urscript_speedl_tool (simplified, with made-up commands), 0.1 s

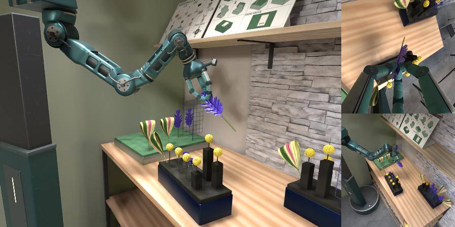R 137 126 902, 37 88 -30, -38 -15 -91, 2, tips 0 -11 152, 7 4 152, -7 4 152. Base. Camera 489, 0 21 98, 100 -1 0

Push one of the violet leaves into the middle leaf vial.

speedl(in_tool([-0.043, 0.047, 0.018, 0.11, -0.47, 0.54]), a=5)
rq_move(255)
set_thumb([0.000, 0.000, 0.000])
set_index([0.000, 0.000, 0.000])
set_middle([0.000, 0.000, 0.000])
set_base([0.000, 0.000, 0.00])
